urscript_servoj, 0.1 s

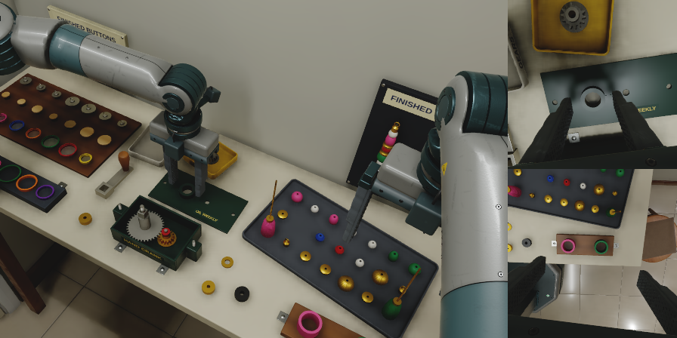R joints 143 58 -115 86 -64 113 -153, 523 -474 292, 0 0 -100, 0 -100 0, 128. L joints 106 10 -101 86 107 -83 80, 609 -35 37, 0 0 -100, 11 -99 0, 56. Torso joints 559. Camera 136 -456 822, 57 32 -76, 55 -83 7
servoj([2.4969, 1.0055, -2.0055, 1.4957, -1.1228, 1.9705, -2.6672]) # right
rq_move(0) # right
servoj([1.8577, 0.1663, -1.7677, 1.4989, 1.8661, -1.4511, 1.3954]) # left
rq_move(143) # left
set_torso([0.559])

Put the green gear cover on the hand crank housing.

servoj([1.8333, 0.1652, -1.7787, 1.5081, 1.8419, -1.4301, 1.4054]) # left
